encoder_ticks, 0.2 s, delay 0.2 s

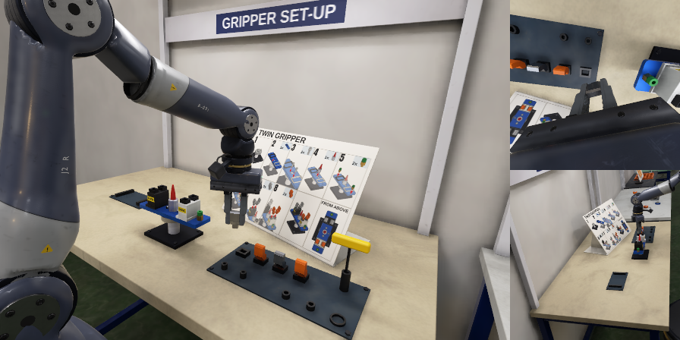R joints 10 19 91 0 71 145, 449 -69 92, 0 0 -100, -41 91 0, 22. Torso joints 406. Base. Camera -42 -423 373, 82 51 -26, 54 -84 5
2162,2259,3083,2048,2850,3703,22,406,0,0,2048

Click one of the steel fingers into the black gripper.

2053,2219,3031,2051,2947,3270,0,406,0,0,2048
